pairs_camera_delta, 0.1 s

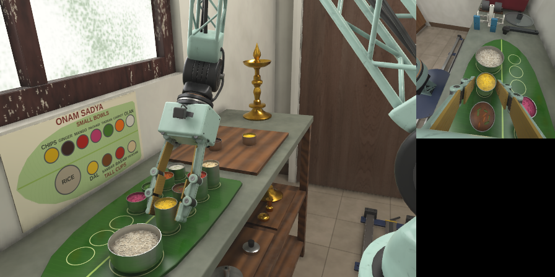R -90 155 751, -23 94 -25, -90 -10 43, 65. Base. Camera 456, -5 -94 -34

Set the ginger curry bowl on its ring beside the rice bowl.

position x=+0 y=-3 z=-1 rotation rx=+0.0 ry=+0.0 rz=+0.0 | base forward=+0 left=+0 turn_left=+0.0
